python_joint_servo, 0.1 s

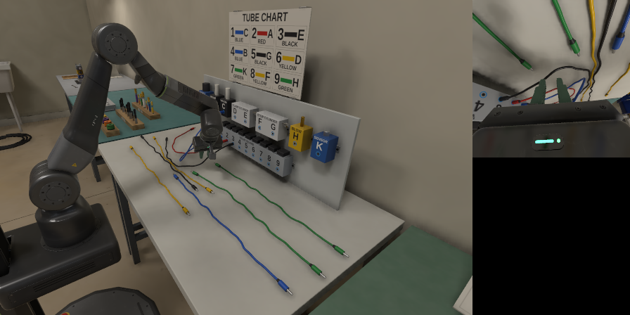R joints 2 38 82 42 58 -99, 588 60 931, 16 56 -82, -96 27 0, 22. Torso joints 428. Base. Camera 106 -821 1422, 53 72 -45, 81 -59 1
arm.servo_j([0.031, 0.672, 1.426, 0.726, 1.007, -1.719])
arm.gripper.move(0.022)
torso.move(0.428)
base.move(0.000, 0.000, 0.000)

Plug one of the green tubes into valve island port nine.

arm.servo_j([0.048, 0.690, 1.415, 0.698, 1.108, -1.858])
